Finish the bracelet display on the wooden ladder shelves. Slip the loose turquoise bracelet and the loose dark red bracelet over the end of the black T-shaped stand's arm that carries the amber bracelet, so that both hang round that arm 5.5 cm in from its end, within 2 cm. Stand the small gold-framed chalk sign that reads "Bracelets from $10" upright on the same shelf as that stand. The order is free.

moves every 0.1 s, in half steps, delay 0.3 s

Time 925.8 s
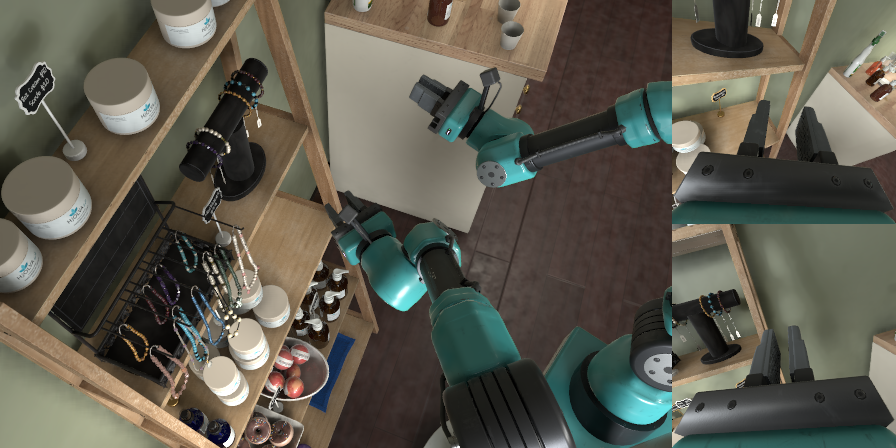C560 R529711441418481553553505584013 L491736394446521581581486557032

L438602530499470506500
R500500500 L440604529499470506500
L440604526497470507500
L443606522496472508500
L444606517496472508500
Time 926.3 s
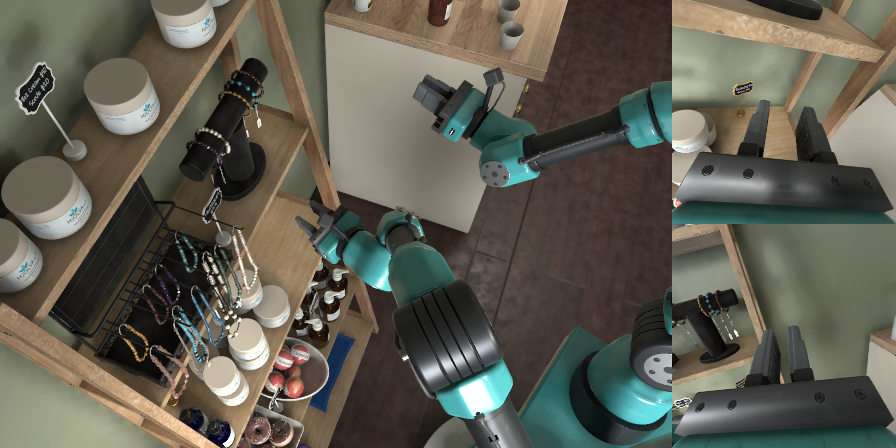C560 R530711442418481554554505584013 L474764404424519563562488578032

L447606515495472506500
L454598510495476506500
L461584507493480507500
L472564505495484506500
L482546502498490504500
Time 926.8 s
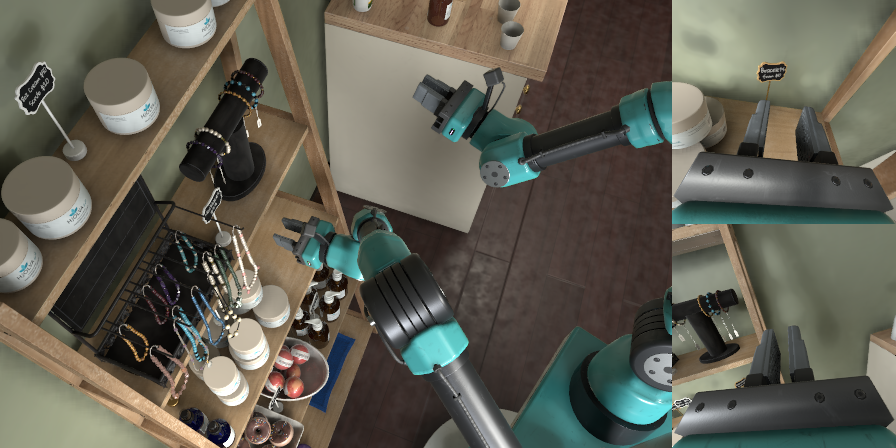C560 R530711441418481554554505584013 L458793409409516539538495592032

L491522501498496501500
L497506499
hold
hold
L480504506
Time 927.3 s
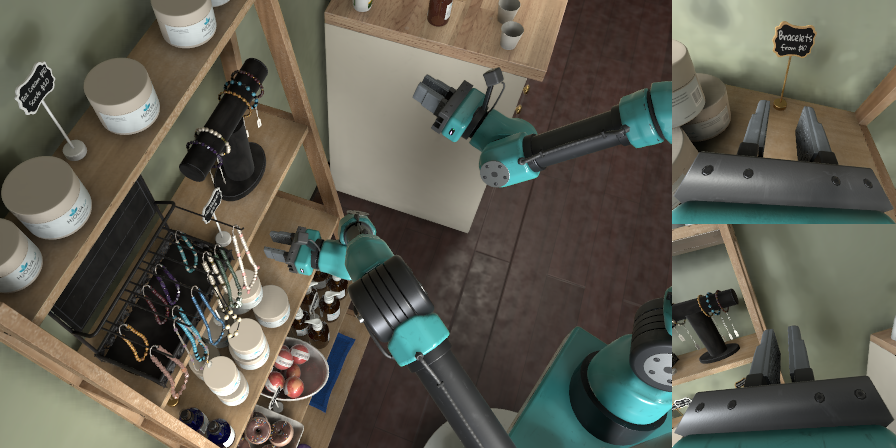C560 R530711441418481554554505584013 L451809410404513526527501596032

L460508513
L446510517
L442508521
L441508516
L447504515
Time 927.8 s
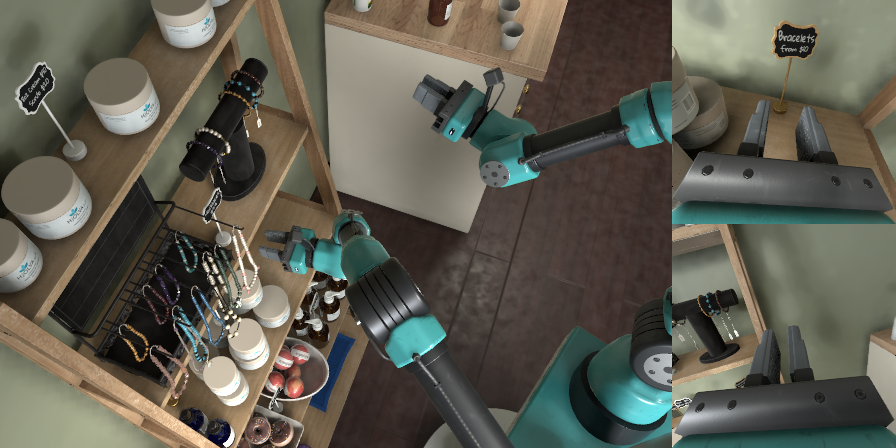C560 R530711441418481554554505584013 L447810411404513526527501596032

L453504513
L456500513501500502500
L460500513
L465502509
L479500505
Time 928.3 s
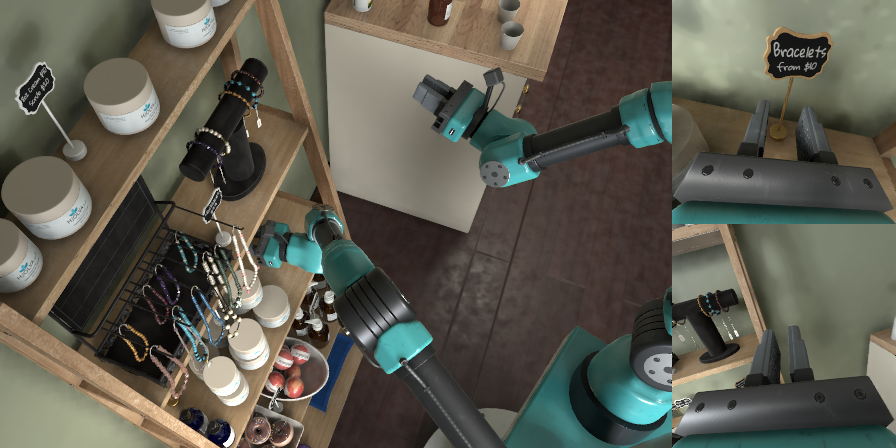C560 R530711441418481554554505584013 L432812416404513526526501596032

hold
hold
L500500500
L500500500500500500468
hold
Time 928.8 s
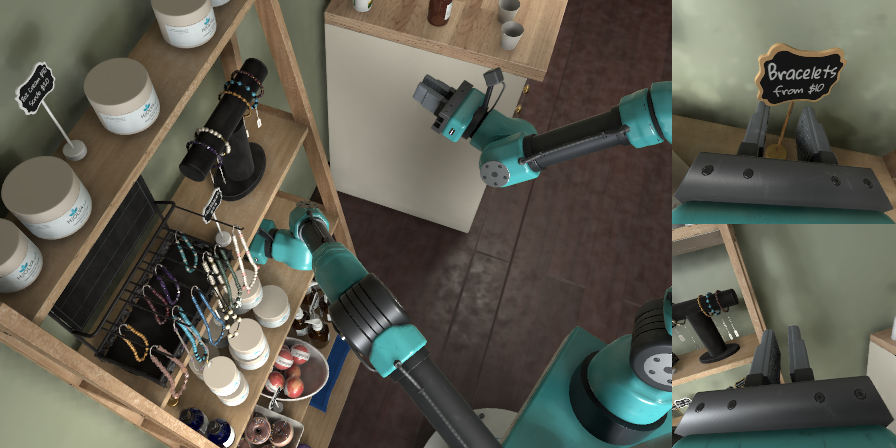C560 R530711441418481554554505584013 L424812418404512526526500596032

hold
hold
hold
hold
hold
hold
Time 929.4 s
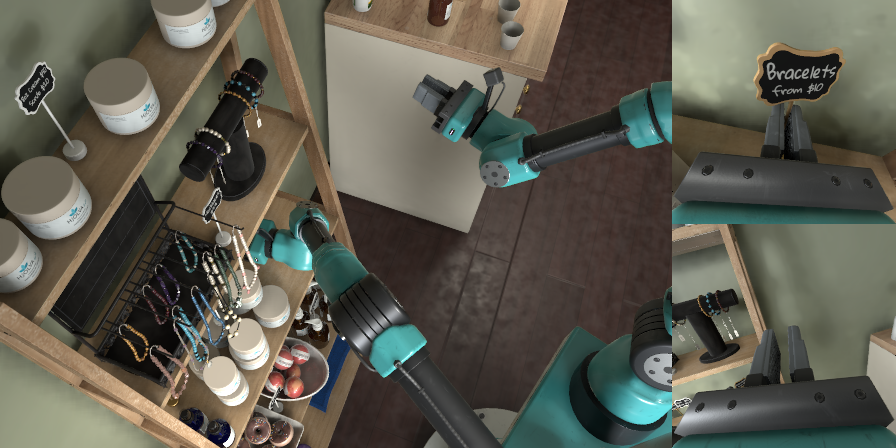C560 R530711441418481554554505584013 L424812418404512526526500596003

L511480498500502500500
L524458493
L546448483499504498500
L567452473498506497500
L581452469498506497500
L589456468498508497500
